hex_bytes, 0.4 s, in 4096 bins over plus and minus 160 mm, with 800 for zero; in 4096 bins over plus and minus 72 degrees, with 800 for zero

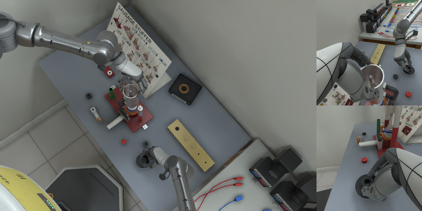R 14 1283 136, -58 79 -20, -33 0 94, 13, tips 15 32 134, 16 73 135, 7 49 68, -12 46 60. L -46 1046 400, -7 91 -41, -98 0 18, 56, tips 12 -13 134, 26 -85 135, 7 -85 135, -11 -47 60. Base. Camera 1340, 6 95 31, 100 -7 0

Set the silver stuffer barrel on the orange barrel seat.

800800800800800800FFF80080080080080080080080080080080080074E80197F8008008009A3800800800800800800800800800800800800800800800
